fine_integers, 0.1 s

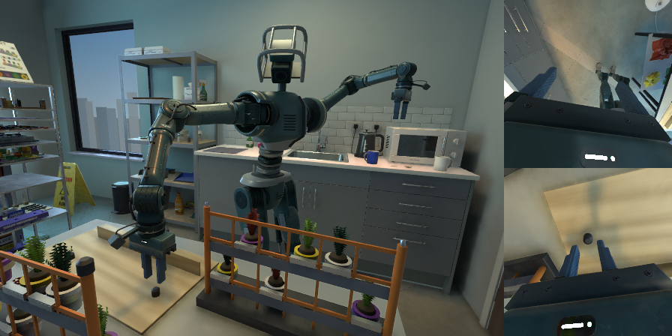R 192 -696 67, -1 0 -100, -93 -36 0, 34. L 419 405 485, 0 0 -100, 0 -100 0, 110. Base. Camera 759 -928 482, -68 70 -22, 71 70 3
19186,-69620,6729,25888,-17787,-94,3385,41880,40495,48505,-31415,-19,-12,11000,0,0,0

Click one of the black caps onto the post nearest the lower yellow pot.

19082,-69622,3969,25907,-17686,50,3385,41919,40480,48525,-31410,-17,-3,11000,-10,-10,-2
